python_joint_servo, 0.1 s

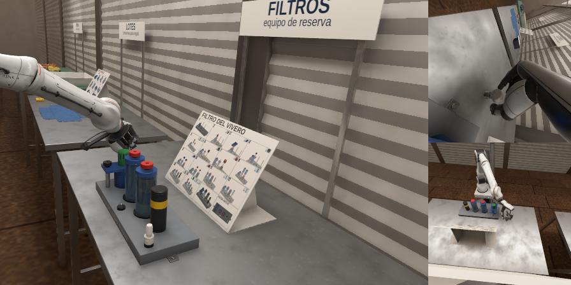R joints -31 16 102 42 25 -116, 638 397 53, 57 0 -82, 2 100 1, 29, tips 21 31 176, 21 102 178, 9 62 106, -14 57 94, -30 55 84. Torso joints 378. Base. Camera 262 -720 507, 53 79 -29, 84 -53 9
arm.servo_j([-0.534, 0.282, 1.772, 0.730, 0.442, -2.018])
arm.gripper.move(0.029)
arm.move_thumb(0.021, 0.031, 0.176)
arm.move_index(0.021, 0.102, 0.178)
arm.move_middle(0.009, 0.062, 0.106)
arm.move_ring(-0.014, 0.057, 0.094)
arm.move_little(-0.030, 0.055, 0.084)
torso.move(0.378)
base.move(0.000, 0.000, 0.000)

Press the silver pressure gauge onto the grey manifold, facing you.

arm.servo_j([-0.533, 0.283, 1.770, 0.728, 0.443, -2.017])
arm.gripper.move(0.023)
arm.move_thumb(0.021, 0.035, 0.176)
arm.move_index(0.022, 0.098, 0.178)
arm.move_ring(-0.014, 0.057, 0.095)
